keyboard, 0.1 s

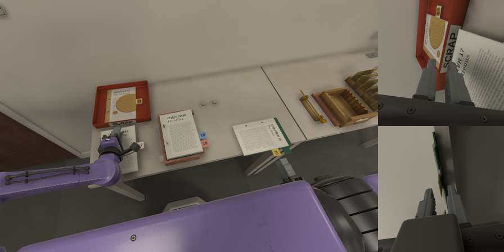R 388 680 212, -22 0 98, 0 100 0, 22. L -288 599 312, -17 43 89, 7 90 -43, 18. Base. Head -12 60. Camera 684, 0 87 50, 100 0 0

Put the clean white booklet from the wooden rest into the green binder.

L> d3 s22 i3
